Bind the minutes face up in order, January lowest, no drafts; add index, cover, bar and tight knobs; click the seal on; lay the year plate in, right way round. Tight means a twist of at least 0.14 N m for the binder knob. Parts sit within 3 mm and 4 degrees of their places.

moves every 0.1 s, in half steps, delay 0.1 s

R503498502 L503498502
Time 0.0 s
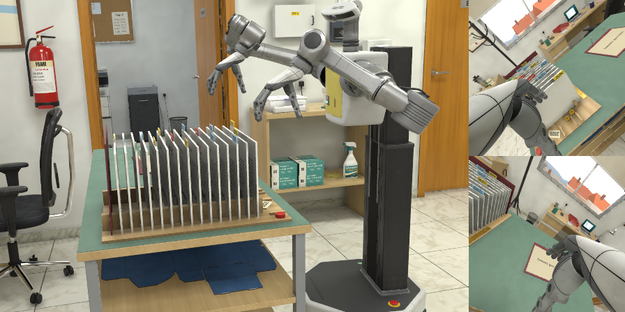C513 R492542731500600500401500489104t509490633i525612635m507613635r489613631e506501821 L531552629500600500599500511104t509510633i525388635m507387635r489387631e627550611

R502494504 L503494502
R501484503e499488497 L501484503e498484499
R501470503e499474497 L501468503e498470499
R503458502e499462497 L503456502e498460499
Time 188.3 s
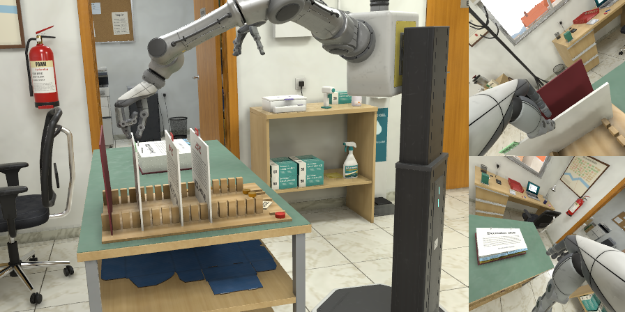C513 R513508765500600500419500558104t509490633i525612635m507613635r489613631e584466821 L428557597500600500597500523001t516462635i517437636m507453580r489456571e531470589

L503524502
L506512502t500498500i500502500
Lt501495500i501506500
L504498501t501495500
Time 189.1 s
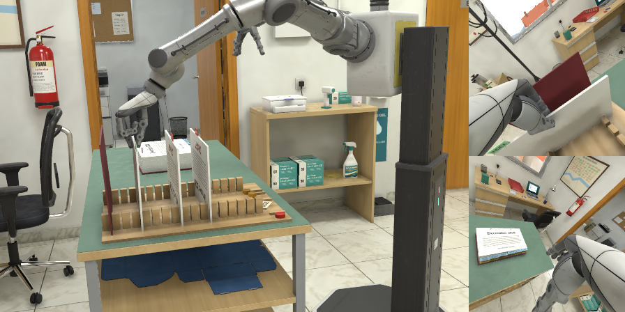C513 R513508765500600500419500558104t509490633i525612635m507613635r489613631e584466821 L428563597500600500597500523000t517458635i518442636m507453580r489456571e528471591

Lt505465482i505535480m500500496r500500497
Lt505465482i501534480m500500497r500500497
Lt505465482m500500497r500500497
L504490501t505465482i506533481m500500497r500500497
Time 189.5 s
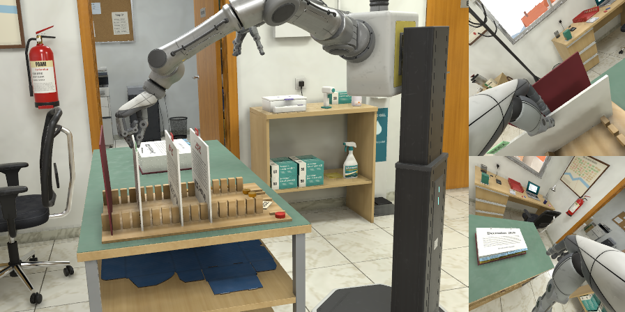C513 R513508765500600500419500558104t509490633i525612635m507613635r489613631e584466821 L428563597500600500597500523000t517457634i518443635m507453576r489456567e528471591

L504462501t505465482m500500497r500499497
L504428505t505465481m500500497r500499497
L500406524t505465482m500500497r500499497
L496408548t505465482m500500497r500499497
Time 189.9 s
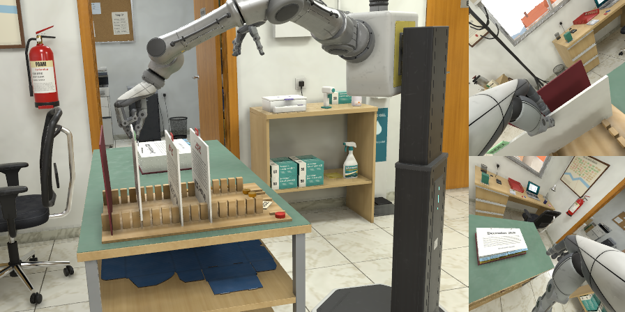C513 R513508765500600500419500558104t509490633i525612635m507613635r489613631e584466821 L427554598500600500597500523000t517457634i518443635m507453572r489455563e531470589

L485438582t505465482m500500497
L477468608t505465482m500499498r500499498
L472484619t505465482m500499498r500499499
L475488619t505465482
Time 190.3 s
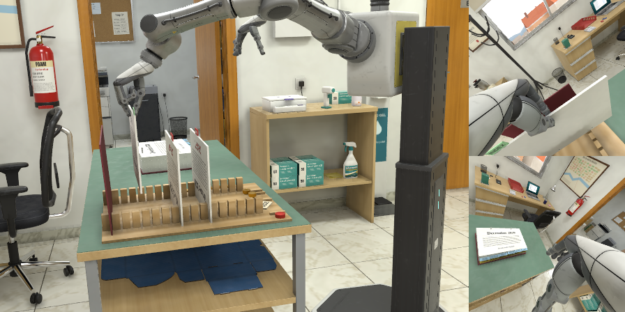C513 R513508765500600500419500558104t509490633i525612635m507613635r489613631e584466821 L423543616500600500597500523000t517457634i518443635m507452569r489454560e529468592

L477486615t505465482
L480484615t505465482
L479484616t505465482e439492572
L478484618t505465482
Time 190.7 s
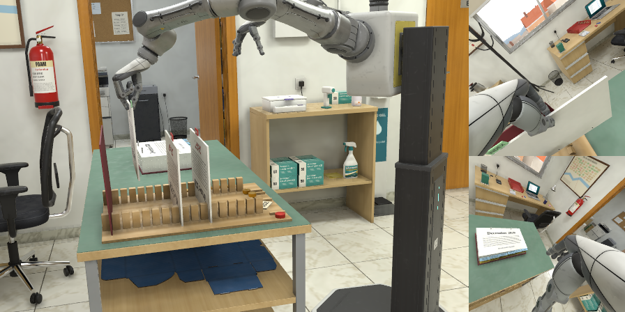C513 R513508765500600500419500558104t509490633i525612635m507613635r489613631e584466821 L417541641500600500597500523000t517457634i518443635m507451568r489454560e517468602

L476484617499500502500t505465482
L479488616t505465482
L487490615498500506500t505465482
L498490617495500514500t505465482
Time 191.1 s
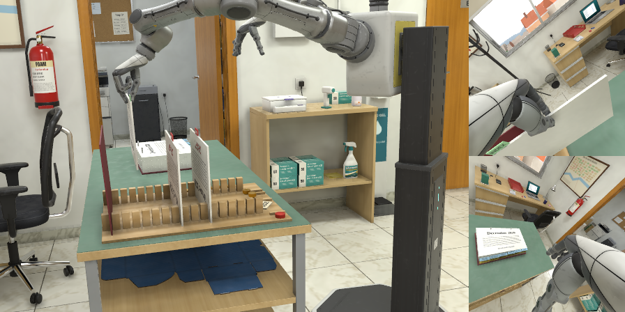C513 R513508765500600500419500558104t509490633i525612635m507613635r489613631e584466821 L411539667500600500597500523000t517457634i518443635m507451568r489454560e506466618

L511492619495498521500t505465482e469486581
L522494621494498527500t505465481
L528498618491498530500t506465481
L528500618491498530500t506465481
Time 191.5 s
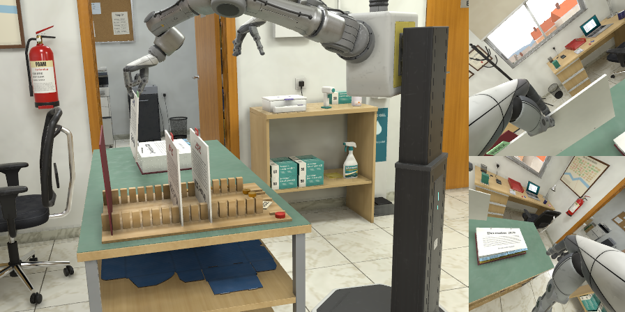C513 R513508765500600500419500558104t509490633i525612635m507613635r489613631e584466821 L412539692483598496596517524000t517457634i518443635m507451568r489454560e500463634

L528502618490498532500t506466482
L528502618490498532500t506466482
L530502620490498532500t506466483
L530500617492498533500t506466483
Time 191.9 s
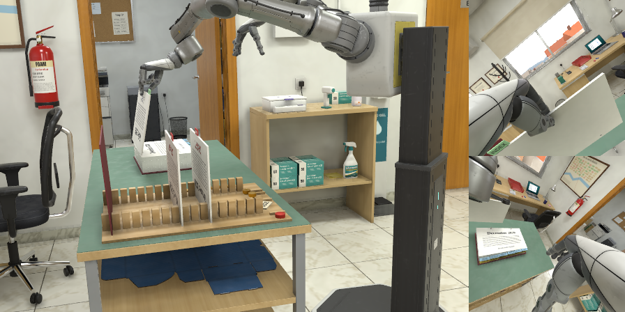C513 R513508765500600500419500558104t509490633i525612635m507613635r489613631e584466821 L417539718461591489588540523000t517456634i518442636m507451568r489454560e495462656

L528502616492498533500t506466482
L528502611491498530500t506466482e509530639
L526502600492498526500t506466482e516534627
L523502588493498524500t506467482
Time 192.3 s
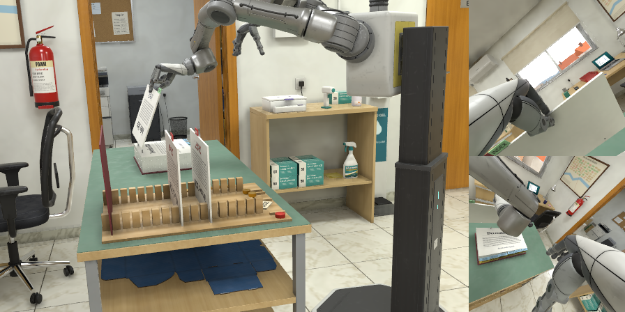C513 R513508765500600500419500558104t509490633i525612635m507613635r489613631e584466821 L421540742442580483577560522000t517456634i518442636m507451568r489454560e495467683

L518512566494498523500t506467483i507534480
L515516546495500521500t506467483
L510520524496500517500t506467483
L506522509498500511500t505467483
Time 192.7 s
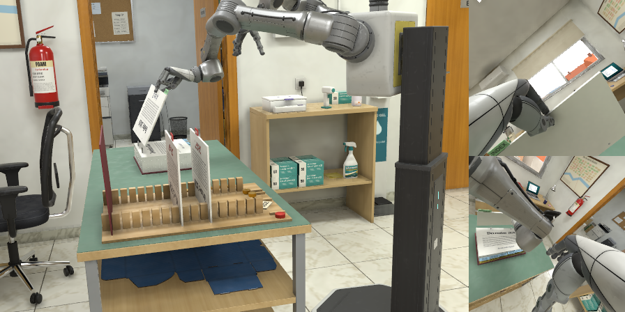C513 R513508765500600500419500558104t509490633i525612635m507613635r489613631e583466821 L423543755431569480566572520000t518456633i518442636m507451568r489454560e498474701

L504516501t505468483
L504508498499500502500t505468483
L506504499499500502500t505468483
L504502501t505468483
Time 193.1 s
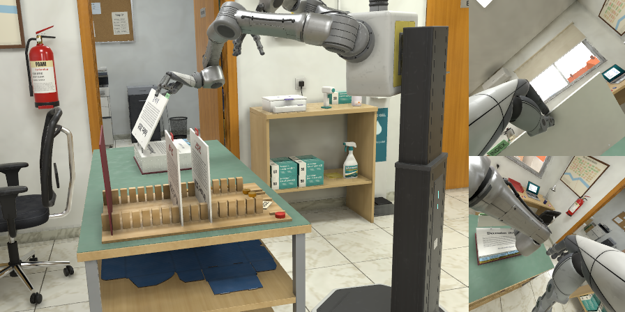C513 R513508765500600500419500558104t509490633i525612635m507613635r489613631e583466821 L423546755429567479564574519000t518456633i518442636m507451568r489454560e499478705

Lt505468483
L503498499t505468483
Lt505468483
Lt505468483
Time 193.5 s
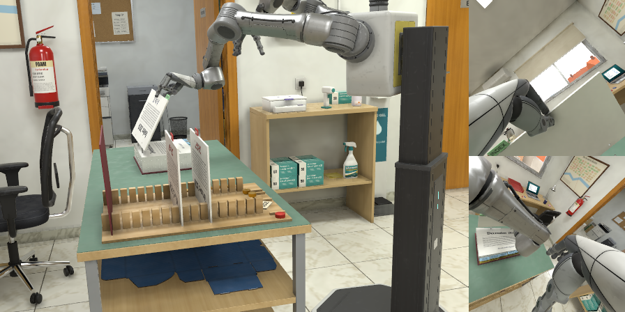C513 R513508765500600500419500558104t509490633i525612635m507613635r489613631e583466821 L423547756429567479564574519000t518456633i518442636m507451568r489454560e499479705

Lt505468484
Lt505468484
Lt505468484
Lt505468484
Lt505468484
L504494498t505468484
Lt505468484
Lt505468484
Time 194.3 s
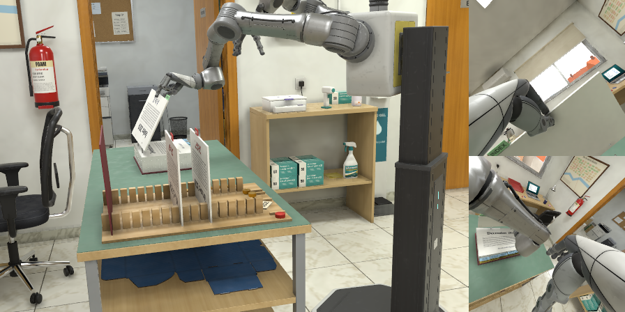C513 R513508765500600500419500558104t509490633i525612635m507613635r489613631e583466821 L423547755429567479564574519000t518456633i518442636m507451568r489454560e499479705

L503496499t505468484
Lt505468484
L502494497499500502500t505468484
L500490490498500503500t505468484
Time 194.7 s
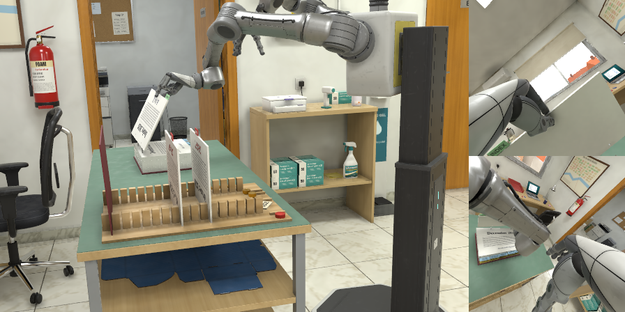C513 R513508765500600500419500558104t509490633i525612635m507613635r489613631e583466821 L423547755429567479564574519000t518456633i518442636m507451568r489454560e499479705

L499500487498500506500t505468484
L498526492498500506500t505468484i508535480
L513544502498500506500t505468484
L538546511499500509500t505468484
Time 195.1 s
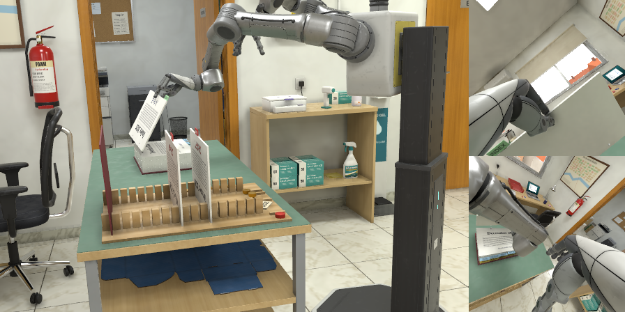C513 R513508765500600500419500558104t509490633i525612635m507613635r489613631e583466821 L422549753427565478562576518000t518456633i518442636m507451568r489454560e499481705

L556544517497500512500t505468484e524538550
L564540517495500514500t505468484e529536556
L561540517495500514500t505468484
L556542517495498514500t505467484
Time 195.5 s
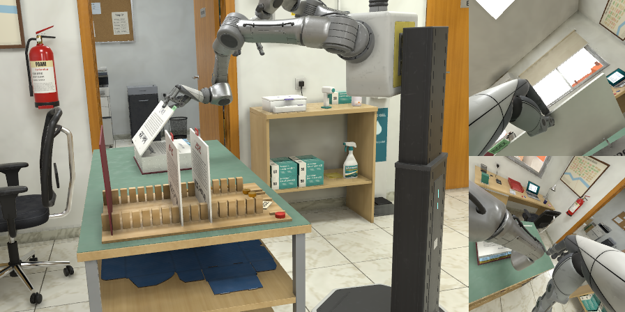C513 R513508765500600500419500558104t509490633i525612635m507613635r489613631e583466821 L431559756422559477556581517000t517457634i518442636m507451568r489454560e502488714

L549548517495498514500t505467483e539556556
L544550518495500514500t505466483i507534480
L539552517495500514500t505466482
L534556514497498512500t505466482
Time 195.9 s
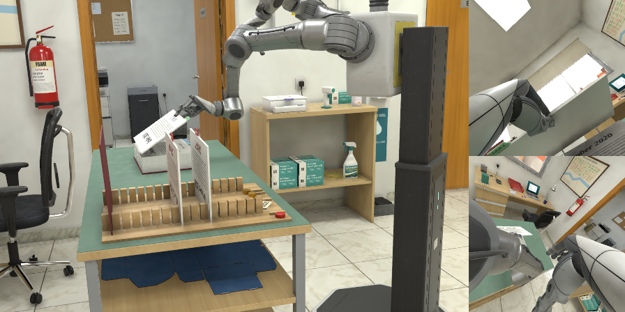C513 R513508765500600500419500558104t509490633i525612635m507613635r489613631e583466821 L441570760417550475548587514000t517458634i518443635m507451568r489454560e509499724

L528560509497500512500t505465482
L520558506498500511500t505465482i507533481
L512544503498500506500t506464482
L506520499t506464482
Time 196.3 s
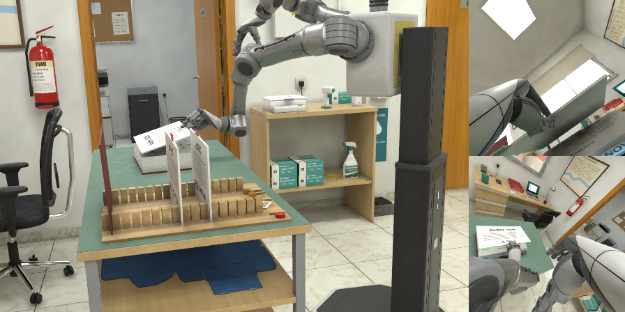C513 R513508765500600500419500558104t509490633i525612635m507613635r489613631e583466821 L446583762413541473539591512000t517458634i518444635m507451568r489454560e517516729

L504504498t506464482i507532481
L502496497500500500500t506464481
L503496499t506463481
Lt506464482i507531482
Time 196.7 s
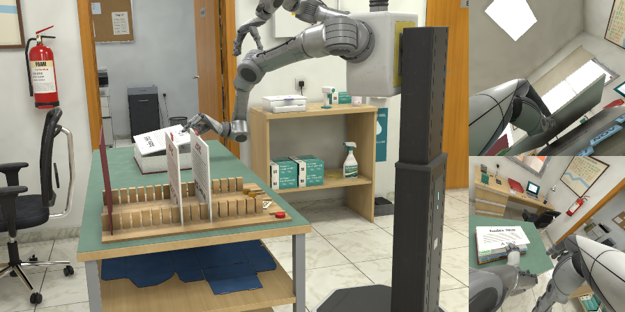C513 R513508765500600500419500558104t509490633i525612635m507613635r489613631e584466821 L446585762412540473538592511000t517459634i518444635m507451568r489454560e518520730

Lt506464482
L504496498t506464482
Lt506463481
Lt506463481
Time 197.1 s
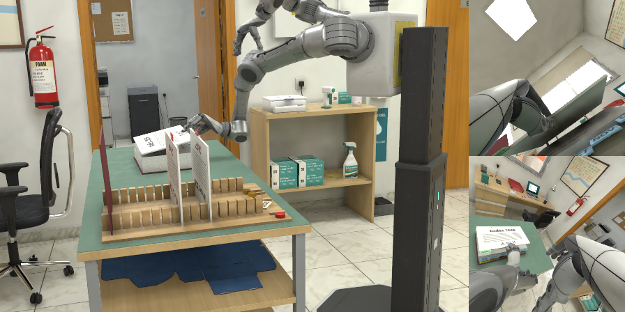C513 R513508765500600500419500558104t509490633i525612635m507613635r489613631e584466821 L446585763412540473538592511000t517459634i518444635m507451568r489454560e518520730

Lt506464481
Lt506464482
L505496496t506464481
L506496492t506463481
L506496492t506463481
L507496500t506464481
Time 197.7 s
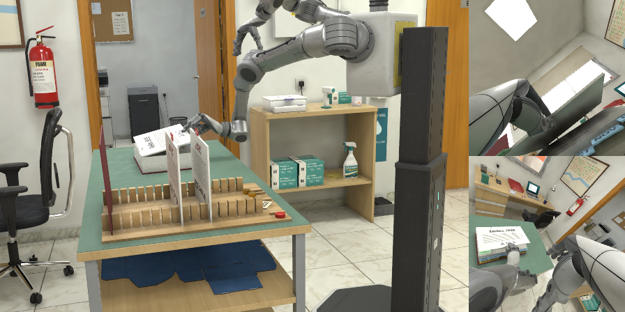C513 R513508765500600500419500558104t509490633i525612635m507613635r489613631e584466821 L446585762412540473538592511000t517459634i518444635m507451568r489454560e518520729

L508496506t506464481
Lt506463481
Lt506463481
Lt506463481
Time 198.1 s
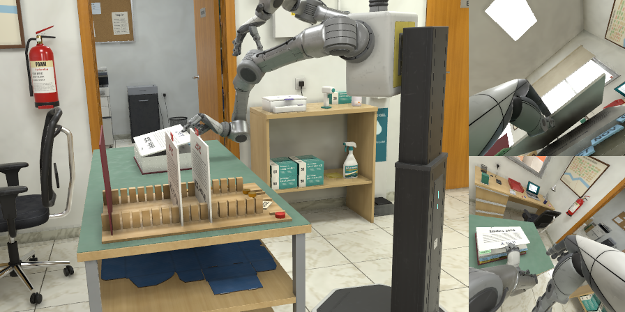C513 R513508765500600500419500558104t509490633i525612635m507613635r489613631e583466821 L446585762412540473538592511000t517459634i518444635m507451568r489454560e518520729

Lt506463481
L508500503501500498500t503478492i503518492
L508504503t500498499i500502499
L506514502499500497500t500501500i499500500
L500528500503502492500i497500500
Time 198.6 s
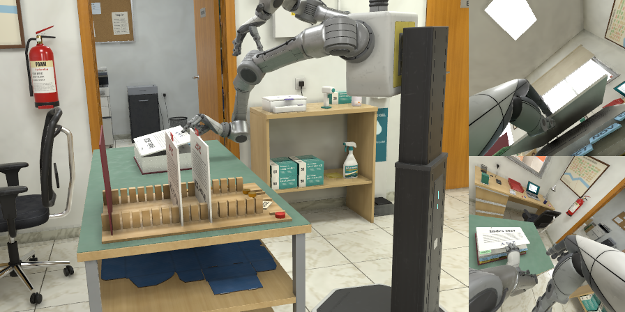C513 R513508765500600500419500558104t509490633i525612635m507613635r489613631e583466821 L447586762413540473539592512000t517460635i521443635m507451568r489454560e519521730

L498532499503502488500t500499500i499499500
L506520499503500488500t500499499
L507504500503500488500t500502499i500495499
L498496499505500486500i499493499m500501505r500502505
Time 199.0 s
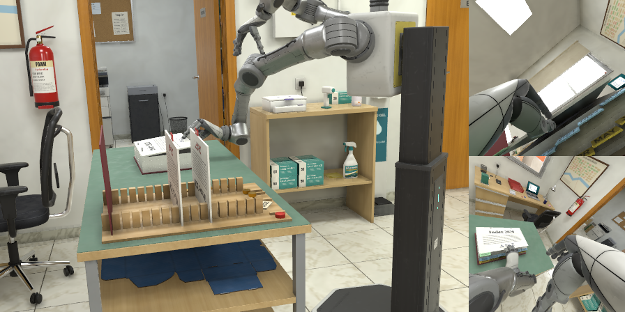C513 R513508765500600500419500558104t509490633i525612635m507613635r489613631e584466821 L447593763415547474545588513000t516463635i518442635m507451568r489454560e519524729

L506494499507500483500i499493500
L530494506508500474500i499496501m500501508r500501507
L550488508509500470500m500500505r500501506
L558476500508498474500t500498499m500499504r500501506
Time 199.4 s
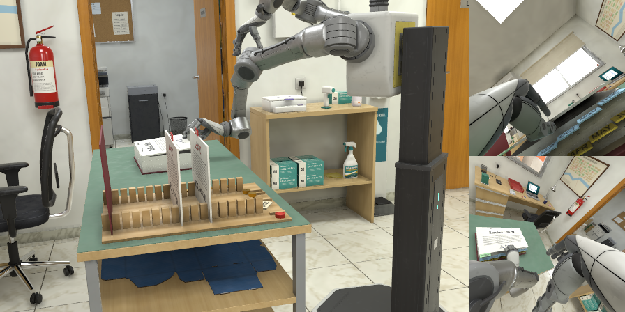C513 R513508765500600500419500558104t509490633i525612635m507613635r489613631e584466821 L449593764423559477557581517006t516466634i517435635m507453573r489456565e515516727

L538464475509494480500t500499500m500500502
L503454439508490481500m500500502
L472450413508488481500m500500502
L461448404511486481500m500500502
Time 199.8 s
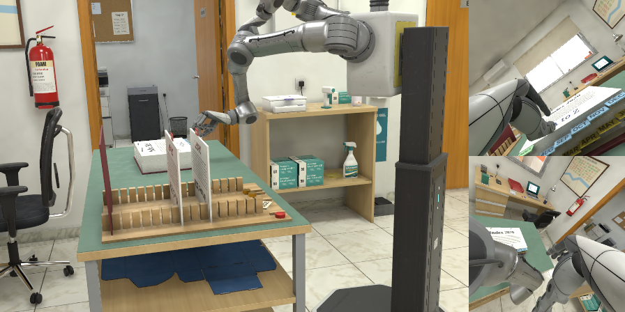C513 R514508765500600500419500558104t509490633i525612635m507613635r489613631e583466821 L457587758434572479568569524005t516464634i517435635m507453577r489457571e507501721

L460448403511486481500
L461448404511486481500m500500502e455438395
L462448406509486480500
L462448406508488481500
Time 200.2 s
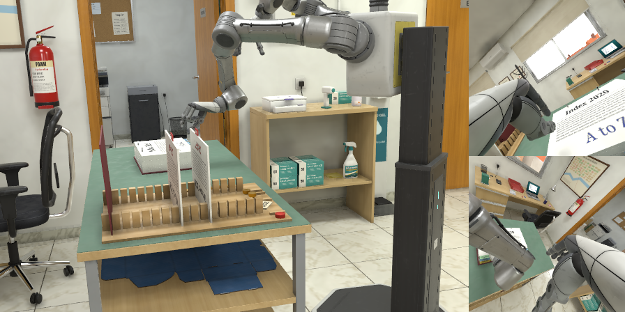C513 R513508765500600500419500558104t509490633i525612635m507613635r489613631e583466821 L449577738447583480575556536004t516464634i517435635m507453580r489457571e496485700

L462448406510488482500
L464448408511486481500
L464448408511486481500
L464448408511488481500
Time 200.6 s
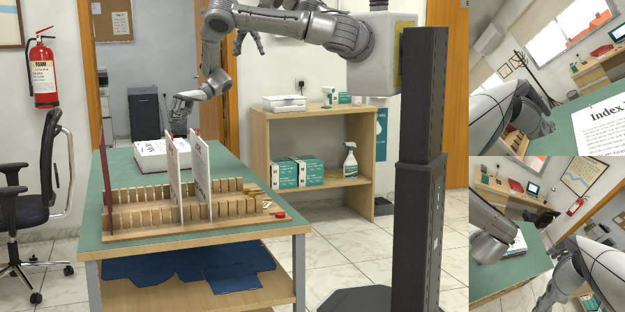C513 R513508765500600500419500558104t509490633i525612635m507613635r489613631e584466821 L441566718461591483578542547004t516464634i517435635m507452581r489457571e492473676

L465448406510488482500
L464448408510488482500
L464450408510488482500
L465452406510490482500
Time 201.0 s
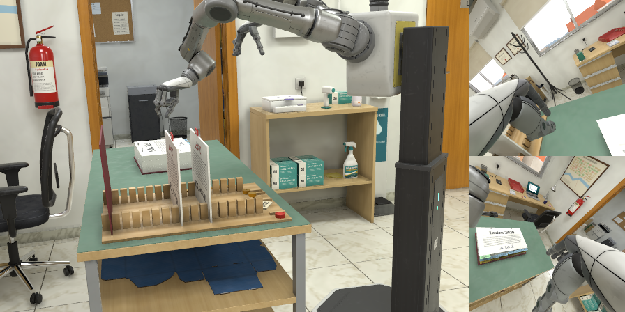C513 R513508765500600500419500558104t509490633i525612635m507613635r489613631e584466821 L433556698476596487578527556004t516464634i517435635m507452581r489457571e494465653

L466454404508492484500
L467458403506496487500
L469464399505498489500
L472468399506500492500
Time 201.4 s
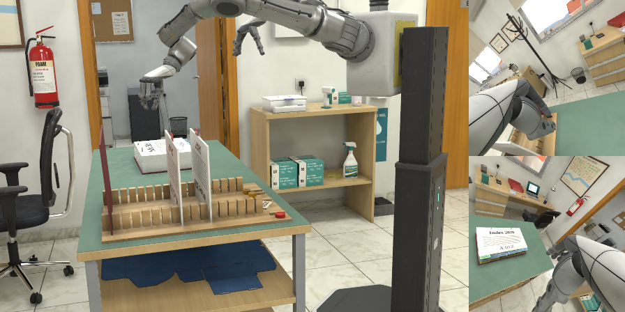C513 R513508765500600500419500558104t509490633i525612635m507613635r489613631e584466821 L425547677488599492577514562004t516464634i517435635m507452581r489457571e500463634

L474472400503504495500
L475476398501508498500
L477480395500510500500e530502448
L480486394499512502500
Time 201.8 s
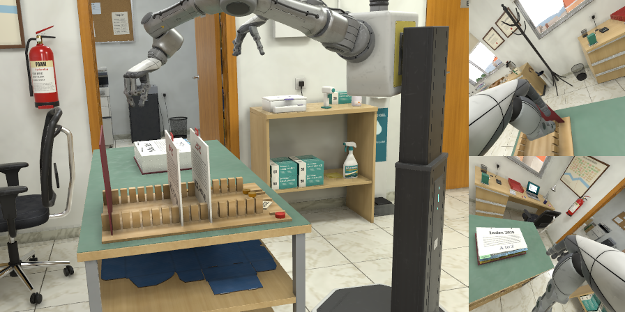C513 R513508765500600500419500558104t509490633i525612635m507613635r489613631e584466821 L419541655493600495579508560004t516464634i517435635m507452581r489457571e507463619

L479488396498514503500
L480488394498516503500
L481490396499516504500
L480490394499514504500
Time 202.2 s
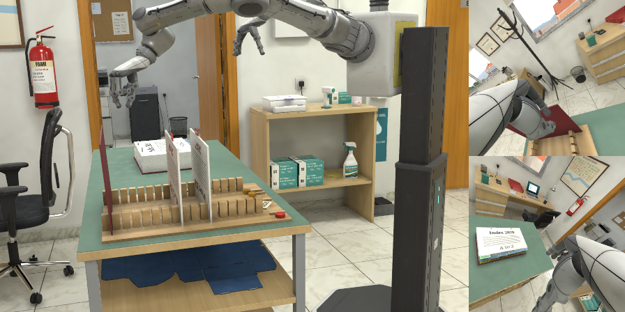C513 R513508765500600500419500558104t509490633i525612635m507613635r489613631e584466821 L414539632492600495585509552004t516464634i517435635m507452581r489457571e514465607

L483492394498516506500
L484498395498518506500
L490508401497520508500
L498522414498524511500
